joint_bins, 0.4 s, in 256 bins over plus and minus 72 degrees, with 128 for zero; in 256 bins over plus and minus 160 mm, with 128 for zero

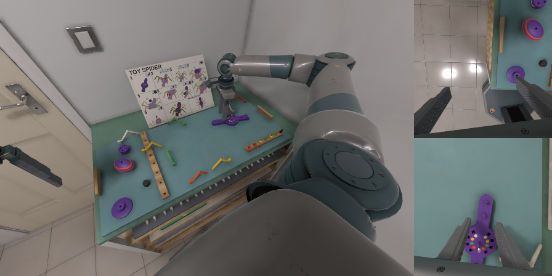R joints 88 73 -95 104 -92 84 -35, 535 -498 871, 0 0 -100, 91 -42 0, 48. L joints 96 47 -77 125 104 -102 80, 476 214 1033, 0 0 -100, 0 -100 0, 128. Torso joints 660. Base. Head -39 49. Camera 115 -50 1382, 51 -41 -76, -63 -78 0

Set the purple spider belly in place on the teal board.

123 127 127 127 125 122 128 96 128 128 128 128 128 128 128 255 128 128 128 128 128 128
